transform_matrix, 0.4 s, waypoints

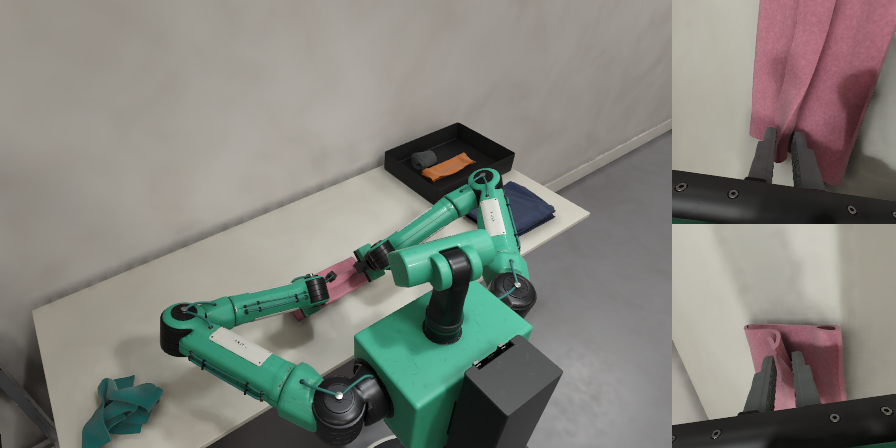R 563 -151 891, 61 1 -79, -79 0 -61, 17. L 564 89 889, 62 0 -78, -78 -1 -62, 17. Base. Camera -335 492 2039, 64 -40 -65, -55 -83 -3
right matrix: 0.005 -0.791 0.611 0.563 -1.000 -0.003 0.005 -0.151 -0.003 -0.611 -0.791 0.891; gripper: 0.017
left matrix: 0.007 -0.784 0.621 0.564 -1.000 -0.006 0.004 0.089 0.000 -0.621 -0.784 0.889; gripper: 0.017
base: 0.000 0.000 0.000

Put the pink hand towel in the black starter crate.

right matrix: 0.000 -0.864 0.504 0.546 -1.000 0.003 0.004 -0.151 -0.005 -0.504 -0.864 0.891; gripper: 0.020
left matrix: 0.007 -0.858 0.514 0.548 -1.000 -0.005 0.007 0.088 -0.003 -0.514 -0.858 0.889; gripper: 0.022
base: 0.000 0.000 -0.001
